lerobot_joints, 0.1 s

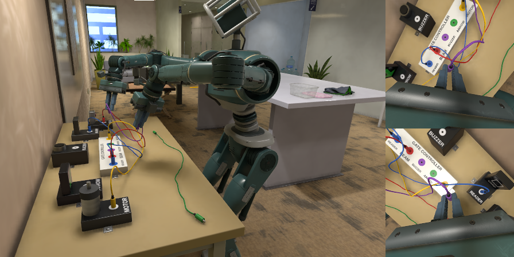R joints 97 40 -95 87 -84 69 -10, 569 -151 164, 24 26 -93, 83 -56 6, 11. L joints 105 44 -103 115 -98 63 2, 478 107 157, 36 -24 -90, -90 -34 -27, 12. Torso joints 400. Base. Camera 606 1064 460, -32 -89 -32, -94 33 2
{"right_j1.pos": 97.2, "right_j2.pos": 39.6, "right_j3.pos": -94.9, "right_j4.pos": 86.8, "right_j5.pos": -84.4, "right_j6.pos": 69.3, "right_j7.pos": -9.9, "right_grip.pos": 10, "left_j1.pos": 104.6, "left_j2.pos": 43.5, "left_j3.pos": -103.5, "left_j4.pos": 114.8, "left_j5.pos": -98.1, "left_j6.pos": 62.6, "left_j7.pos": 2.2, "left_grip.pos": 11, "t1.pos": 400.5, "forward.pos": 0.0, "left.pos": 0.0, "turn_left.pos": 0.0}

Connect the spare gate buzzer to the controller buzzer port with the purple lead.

{"right_j1.pos": 95.0, "right_j2.pos": 36.7, "right_j3.pos": -94.2, "right_j4.pos": 83.5, "right_j5.pos": -84.2, "right_j6.pos": 60.1, "right_j7.pos": -8.7, "right_grip.pos": 0, "left_j1.pos": 100.7, "left_j2.pos": 45.6, "left_j3.pos": -102.5, "left_j4.pos": 113.1, "left_j5.pos": -100.5, "left_j6.pos": 56.0, "left_j7.pos": 6.6, "left_grip.pos": 0, "t1.pos": 400.9, "forward.pos": 0.0, "left.pos": 0.0, "turn_left.pos": 0.0}
